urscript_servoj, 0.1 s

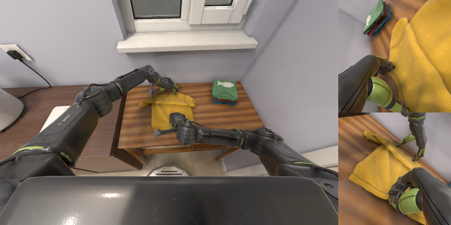R joints 39 28 -80 125 4 -89 77, 366 -19 32, 7 7 -100, 99 14 8, 0, tips 16 45 122, 21 57 125, 4 54 124, -12 53 121, -28 54 110. L joints 67 10 -81 42 103 -48 -74, 617 10 16, 21 -1 -98, -6 100 -2, 91, tips 15 7 125, 21 -100 125, 4 -100 125, -13 -100 122, -28 -99 105. Torso joints 422. Base. Head 0 57. Camera 92 -1 597, 54 0 -84, 0 -100 0
servoj([0.6800, 0.4879, -1.3969, 2.1753, 0.0614, -1.5511, 1.3485]) # right
rq_move(255) # right
set_thumb([0.016, 0.045, 0.122]) # right
set_index([0.021, 0.057, 0.125]) # right
set_middle([0.004, 0.054, 0.124]) # right
set_ring([-0.012, 0.053, 0.121]) # right
set_little([-0.028, 0.054, 0.110]) # right
servoj([1.1743, 0.1711, -1.4116, 0.7336, 1.8039, -0.8426, -1.2844]) # left
rq_move(12) # left
set_thumb([0.015, 0.007, 0.125]) # left
set_index([0.021, -0.100, 0.125]) # left
set_middle([0.004, -0.100, 0.125]) # left
set_ring([-0.013, -0.100, 0.122]) # left
set_little([-0.028, -0.099, 0.105]) # left
set_torso([0.422])
set_base([0.000, 0.000, 0.0000])
set_head([0.0008, 1.0016])

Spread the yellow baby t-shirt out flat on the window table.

servoj([0.6653, 0.4814, -1.3962, 2.1987, 0.0739, -1.5816, 1.3521]) # right
set_thumb([0.016, 0.051, 0.119]) # right
set_index([0.021, 0.050, 0.123]) # right
set_ring([-0.012, 0.052, 0.121]) # right
servoj([1.1704, 0.1700, -1.4080, 0.7279, 1.8075, -0.8424, -1.2934]) # left
rq_move(50) # left
set_thumb([0.015, -0.005, 0.127]) # left
set_index([0.021, -0.093, 0.127]) # left
set_middle([0.004, -0.096, 0.125]) # left
set_ring([-0.013, -0.094, 0.122]) # left
set_little([-0.027, -0.095, 0.106]) # left
set_base([0.000, 0.000, 0.0001])
